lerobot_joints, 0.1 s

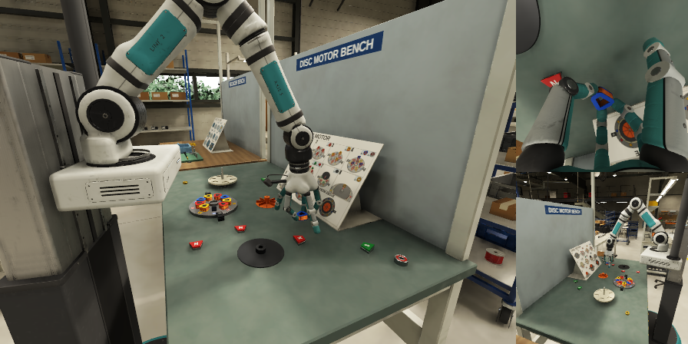R joints -4 34 118 4 22 -21, 541 40 48, 10 3 -99, 93 36 11, 31, tips 0 -24 146, 91 -30 144, 13 19 146, -14 19 146, -95 -31 143. Torso joints 763. Base. Camera 280 -595 389, 18 94 -28, 98 -19 -1
{"j1.pos": -3.8, "j2.pos": 34.3, "j3.pos": 117.9, "j4.pos": 4.3, "j5.pos": 21.7, "j6.pos": -21.4, "grip.pos": 20, "thumb_x.pos": 0.0, "thumb_y.pos": -23.6, "thumb_z.pos": 145.8, "index_x.pos": 91.1, "index_y.pos": -29.6, "index_z.pos": 144.4, "middle_x.pos": 13.4, "middle_y.pos": 19.0, "middle_z.pos": 145.9, "ring_x.pos": -13.9, "ring_y.pos": 18.8, "ring_z.pos": 146.0, "little_x.pos": -95.2, "little_y.pos": -30.7, "little_z.pos": 143.1, "t1.pos": 762.5, "forward.pos": 0.0, "left.pos": 0.0, "turn_left.pos": 0.0}

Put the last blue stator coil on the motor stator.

{"j1.pos": -8.4, "j2.pos": 30.4, "j3.pos": 124.6, "j4.pos": -1.7, "j5.pos": 18.8, "j6.pos": 3.7, "grip.pos": 10, "thumb_x.pos": 0.0, "thumb_y.pos": -12.7, "thumb_z.pos": 140.7, "index_x.pos": 89.3, "index_y.pos": -29.4, "index_z.pos": 145.1, "middle_x.pos": 7.6, "middle_y.pos": 11.1, "middle_z.pos": 141.8, "ring_x.pos": -7.4, "ring_y.pos": 10.4, "ring_z.pos": 141.5, "little_x.pos": -100.2, "little_y.pos": -32.4, "little_z.pos": 139.2, "t1.pos": 762.5, "forward.pos": -0.2, "left.pos": -0.2, "turn_left.pos": 0.0}
